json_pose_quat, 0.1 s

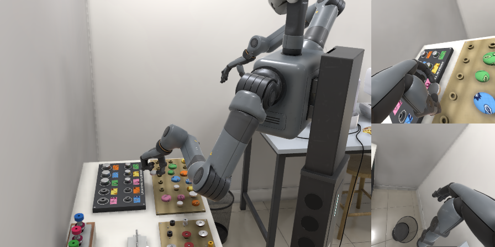R 443 -414 306, 0 0 -100, 100 0 0, 96, tips 17 -13 122, 29 106 123, 6 107 125, -18 107 121. L 497 166 54, 0 0 -100, -100 -8 0, 14, tips 17 -25 108, 26 -66 110, 6 -44 69, -13 -41 62. Base. Camera -337 1243 818, 50 -78 -37, -84 -54 2
{"right": {"position": [0.443, -0.414, 0.306], "rotation": [0.000, -0.707, -0.707, -0.001], "gripper": 0.096, "thumb": [0.017, -0.013, 0.122], "index": [0.029, 0.106, 0.123], "middle": [0.006, 0.107, 0.125], "ring": [-0.018, 0.107, 0.121]}, "left": {"position": [0.497, 0.166, 0.054], "rotation": [0.002, -0.734, 0.679, -0.001], "gripper": 0.014, "thumb": [0.017, -0.025, 0.108], "index": [0.026, -0.066, 0.110], "middle": [0.006, -0.044, 0.069], "ring": [-0.013, -0.041, 0.062]}, "base": [0.000, 0.000, 0.000]}

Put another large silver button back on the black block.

{"right": {"position": [0.444, -0.413, 0.306]}, "left": {"position": [0.527, 0.210, 0.061], "rotation": [0.001, -0.734, 0.679, -0.001], "gripper": 0.000, "thumb": [0.018, -0.033, 0.105], "index": [0.026, -0.059, 0.106], "middle": [0.006, -0.044, 0.068], "ring": [-0.013, -0.041, 0.060]}, "base": [0.000, 0.000, 0.001]}
